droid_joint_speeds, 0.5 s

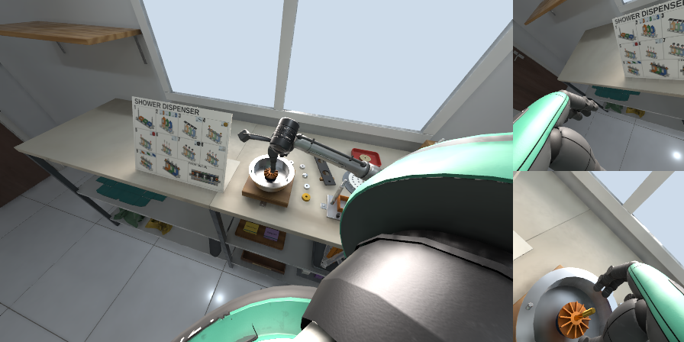R joints 8 57 -14 126 21 -93 72, 428 -338 130, 3 -2 -100, 78 -63 3, 61, tips 15 8 124, 23 85 125, 6 85 125, -10 40 66, -21 39 60. L joints 90 66 -53 132 79 -100 60, 380 196 391, 0 0 -100, -100 0 0, 96, tips 15 12 123, 21 -106 124, 4 -106 125, -13 -107 122, -28 -104 102. Torso joints 356. Base. Head -32 45. Camera 82 -43 554, 58 -37 -72, -53 -85 2

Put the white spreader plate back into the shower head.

[-0.84, 0.16, 1.00, 0.16, 0.26, 0.10, -0.10, 0.36, 0.000, 0.000, 0.000, 0.000, 0.000, 0.000, 0.000, 0.000, 0.000, 0.000, 0.000, 0.000, 0.000, 0.000, 0.000, 0.00, 0.00, 0.00, 0.00, 0.00, 0.01, 0.00, 0.00, 0.000, 0.000, 0.000, 0.000, 0.000, 0.000, 0.000, 0.000, 0.000, 0.000, 0.000, 0.000, 0.000, 0.000, 0.000, 0.002, 0.000, 0.000, 0.000, 0.00, 0.00]
